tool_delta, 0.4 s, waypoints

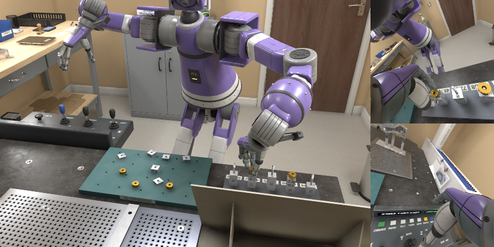R -409 423 1242, 0 100 0, -73 0 -68, 96, tips 15 -12 123, 21 106 124, 4 106 125, -13 107 122. L 190 601 811, 1 100 0, 21 0 -98, 20, tips 15 -30 124, 24 -66 126, 6 -65 125, -10 -43 56. Camera 695, -1 48 87, 100 1 0

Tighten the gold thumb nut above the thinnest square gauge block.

R500500500 L501500500501500402507t500504500i500498500m501497500r500502508
